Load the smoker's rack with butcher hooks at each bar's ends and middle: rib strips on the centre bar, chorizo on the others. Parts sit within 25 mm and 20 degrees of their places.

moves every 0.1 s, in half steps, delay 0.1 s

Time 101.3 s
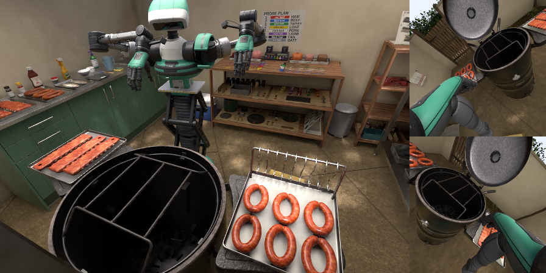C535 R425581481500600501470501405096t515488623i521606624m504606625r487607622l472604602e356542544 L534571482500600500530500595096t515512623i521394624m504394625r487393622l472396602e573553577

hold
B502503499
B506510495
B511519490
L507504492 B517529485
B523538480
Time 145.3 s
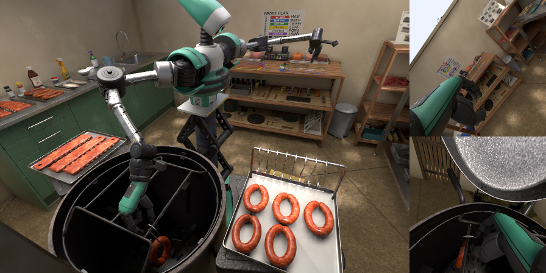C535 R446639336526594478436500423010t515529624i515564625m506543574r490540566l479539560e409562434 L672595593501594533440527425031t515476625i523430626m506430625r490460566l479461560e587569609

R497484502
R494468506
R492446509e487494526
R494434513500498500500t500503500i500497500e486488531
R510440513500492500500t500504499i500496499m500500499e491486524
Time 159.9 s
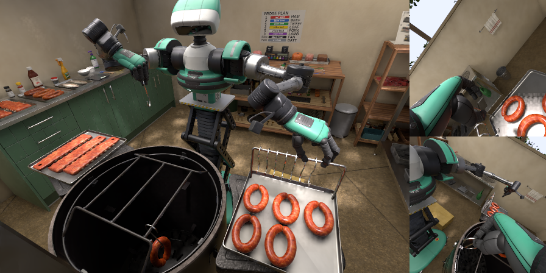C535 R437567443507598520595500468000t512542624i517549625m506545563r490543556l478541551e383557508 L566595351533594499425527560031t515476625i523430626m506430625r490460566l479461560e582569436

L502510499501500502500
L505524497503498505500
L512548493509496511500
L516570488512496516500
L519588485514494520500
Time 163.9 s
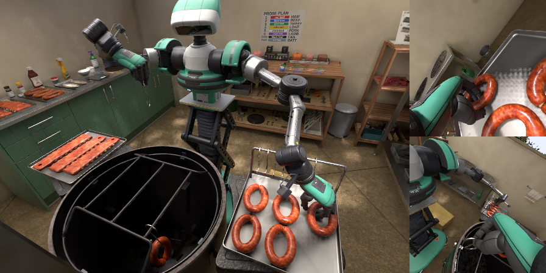C535 R437567443507598520595500468000t512542624i517549625m506545563r490543556l478541551e383557508 L575645348508598517417497556022t515473625i524438626m506435626r490460566l479461560e578580434

Lt502480495i499506497m500507497r500500497l501500497
Lt502481494i499508497m500508497
Lt502482494i499509497r500500497l501500497
Lm499509497r500500497
Lt501483495l500500498
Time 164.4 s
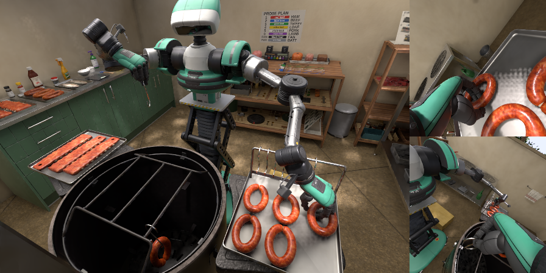C535 R437567443507598520595500468000t512542624i517549625m506545563r490543556l478541551e383557508 L575646348508598517417497556019t515470624i524437625m507436625r490460562l479461556e578580434

Lr500500497l500500498
L500498500
L498488501r500499497l500499498
L497472499
L498444497
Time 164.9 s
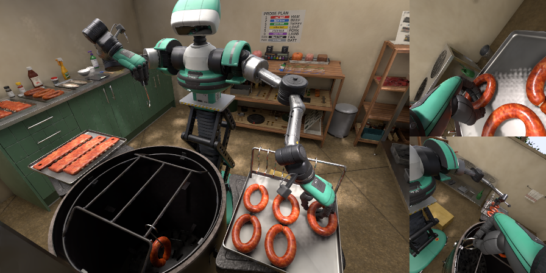C535 R437567443507598520595500468000t512542624i517549625m506545563r490543556l478541551e383557508 L575644348508598518417496556019t515470624i524437625m506436625r490459558l479460553e578580434

L498420497r500499498l500499499
L488400495498506501500
L475394493498512504500
L457398493492522507500r499498499l500499499
L438408492490534510500
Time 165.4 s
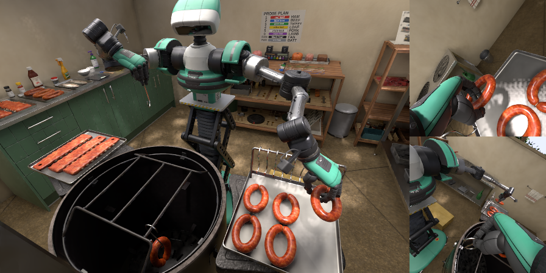C535 R437567443507598520595500468000t512542624i517549625m506545563r490543556l478541551e383557508 L571622346507599515421496561018t515470624i524437625m506436625r490458556l478459552e579575435

L422418492488542511500
L414422492487548514500
L410424492486550515500e507484505
L412426491484550516500e503484501
L419432491486544515500e499486498
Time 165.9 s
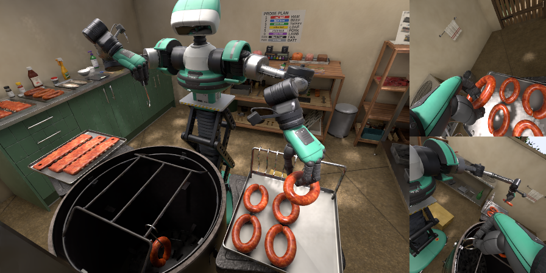C535 R437567443507598520595500468000t512542624i517549625m506545563r490543556l478541551e383557508 L549601344499600503452497587018t515469624i524437625m506436625r490457556l478458551e582570436

L432442493489538513500
L450460494492526509500
L469472495494516506500
L486486499498508504500
hold
